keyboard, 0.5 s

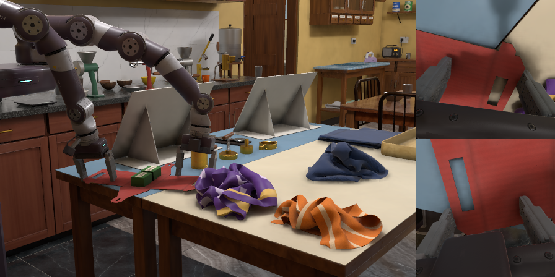R -348 439 1472, 14 97 19, 95 -8 -30, 94. L -47 434 1461, -13 98 -14, 95 8 -30, 94. Base. Camera 1256, 0 21 98, 100 1 0

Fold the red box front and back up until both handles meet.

R> d9 r45 s3 l1 L> a8 r40 w2 j1
